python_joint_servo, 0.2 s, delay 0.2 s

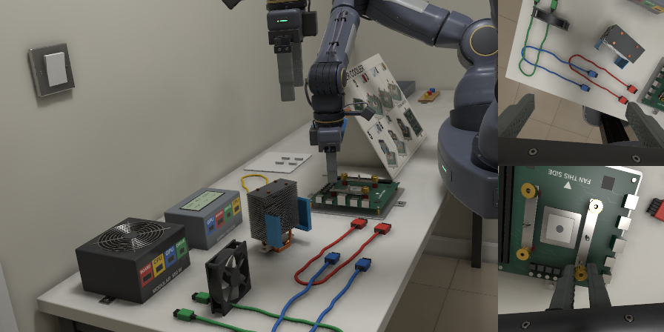R joints 5 61 39 105 -69 58 -103, 413 -21 72, 0 0 -100, -1 100 0, 14. L joints -11 13 -15 88 -17 78 0, 444 303 343, 0 0 -100, 0 -100 0, 110. Torso joints 565. Base. Camera 320 1186 500, 22 -93 -31, -98 -20 -10
right.servo_j([0.082, 1.064, 0.682, 1.839, -1.207, 1.005, -1.798])
right.gripper.move(0.014)
left.servo_j([-0.184, 0.230, -0.255, 1.539, -0.299, 1.366, -0.004])
left.gripper.move(0.110)
torso.move(0.565)
base.move(0.000, 0.000, 0.000)

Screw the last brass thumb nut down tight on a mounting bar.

right.servo_j([0.082, 1.074, 0.670, 1.842, -1.220, 0.992, -1.789])
right.gripper.move(0.009)
